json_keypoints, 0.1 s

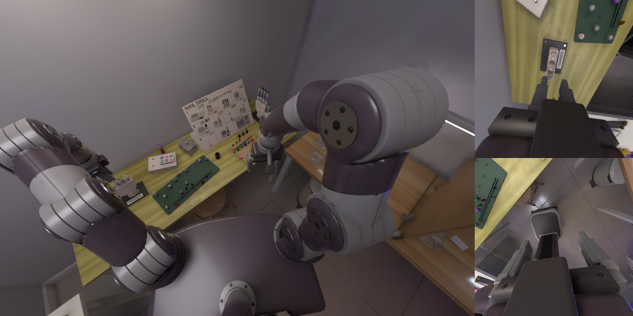R 316 -149 1115, 0 0 -100, 0 -100 0, 94. L 419 494 1006, 0 1 -100, -86 -50 0, 26. Base. Camera 11 -8 1674, 54 -8 -84, -14 -99 0
{"right": {"points": [316.3, -148.9, 1235.4, 316.1, -92.0, 1115.3, 316.1, -206.0, 1115.4]}, "left": {"points": [418.7, 493.6, 1125.9, 399.0, 482.6, 1005.8, 438.6, 505.8, 1006.0]}, "base": [0.0, 0.0, 0.000]}

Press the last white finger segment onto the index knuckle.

{"right": {"points": [316.6, -148.9, 1235.1, 316.5, -91.9, 1115.1, 316.5, -205.9, 1115.1]}, "left": {"points": [414.5, 461.5, 1109.6, 394.3, 450.2, 989.6, 434.0, 473.3, 989.6]}}
